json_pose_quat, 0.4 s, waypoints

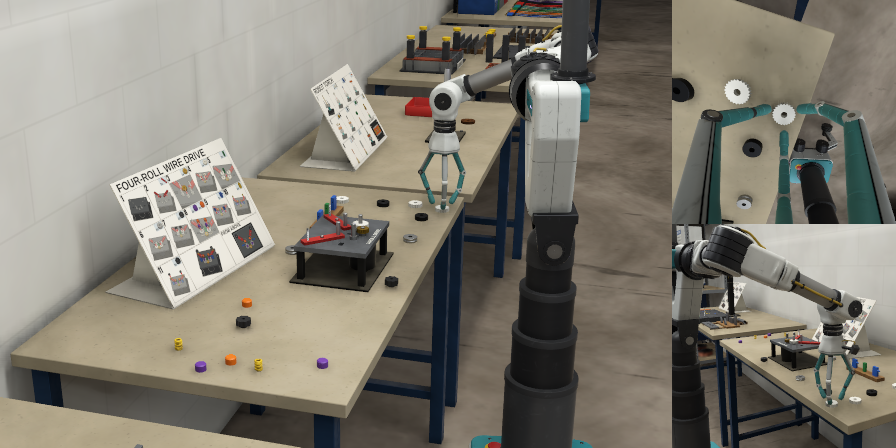R 225 -606 26, 0 0 -100, -89 45 0, 45, tips 0 -29 200, 25 14 199, -25 15 200. Base. Camera 264 1995 927, 9 -93 -35, -100 -10 -1
{"arm": {"position": [0.225, -0.606, 0.026], "rotation": [0.000, 0.526, -0.851, -0.001], "gripper": 0.045, "thumb": [0.000, -0.029, 0.200], "index": [0.025, 0.014, 0.199], "middle": [-0.025, 0.015, 0.200]}, "base": [0.000, 0.000, 0.000]}

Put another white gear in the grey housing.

{"arm": {"position": [0.226, -0.607, 0.012], "index": [0.024, 0.014, 0.199]}}
